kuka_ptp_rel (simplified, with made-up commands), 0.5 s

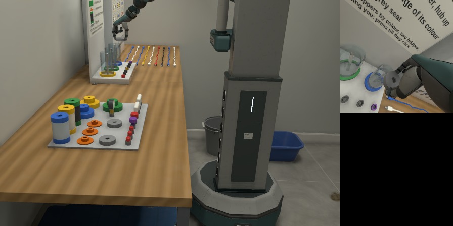R joints -75 53 69 21 0, 232 708 183, 0 0 -100, 25 97 1, 31, tips 15 15 124, 15 77 125, 6 45 63. Torso joints 727. Base. Camera -1774 443 518, 93 -2 -37, -1 -100 3

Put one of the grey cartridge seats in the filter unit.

PTP_REL {A1 -1.09, A2 3.99, A3 -8.20, A4 4.70, A5 0.18}
GRIP(15.4)
